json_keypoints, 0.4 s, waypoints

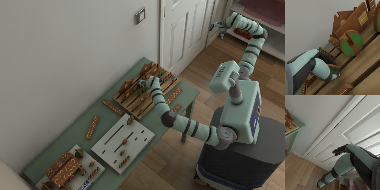R 379 -412 294, 0 0 -100, 87 -50 0, 81, tips 13 -10 103, 18 89 104, 3 90 105. L 713 2 43, 0 0 -100, -95 33 0, 20, tips 12 -23 104, 17 -55 105, 3 -56 106. Base. Camera 223 1004 1647, 25 -50 -83, -92 -40 -4
{"right": {"points": [378.5, -412.2, 414.3, 335.1, -386.7, 294.3, 422.2, -437.0, 294.3], "thumb": [12.6, -10.2, 103.3], "index": [17.8, 89.0, 104.3], "middle": [3.4, 89.5, 105.3]}, "left": {"points": [714.0, 2.7, 162.5, 694.6, 8.6, 42.6, 732.4, -4.4, 42.5], "thumb": [12.1, -23.0, 104.5], "index": [17.4, -55.3, 105.2], "middle": [3.1, -55.9, 105.6]}, "base": [0.0, 0.0, 0.000]}

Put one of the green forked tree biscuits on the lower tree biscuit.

{"right": {"points": [378.5, -412.0, 414.3, 335.1, -386.5, 294.3, 422.2, -436.9, 294.3]}, "left": {"points": [713.9, 2.7, 162.5, 699.8, 6.8, 42.5, 726.9, -2.6, 42.4], "thumb": [13.1, -29.0, 104.5], "index": [17.4, -50.3, 105.2], "middle": [3.1, -49.9, 105.6]}, "base": [0.0, -0.1, 0.000]}
